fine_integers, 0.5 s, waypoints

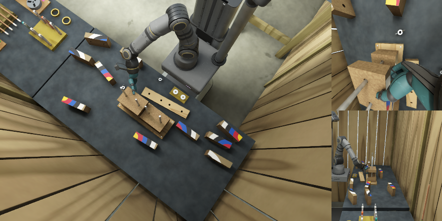R 426 -90 160, 72 69 -7, -2 -7 -100, 28, tips 10 14 105, 17 55 103, 3 55 104. Base. Camera 575 231 1296, -16 -11 -98, -60 80 0
42625,-8989,15994,-15535,6313,-6394,2828,993,1422,10494,1677,5504,10347,344,5515,10374,0,0,0

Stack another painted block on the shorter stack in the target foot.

42668,-8934,13369,-15572,6365,-6404,1334,1314,3576,10073,1716,4277,9965,378,4906,10159,10,12,0
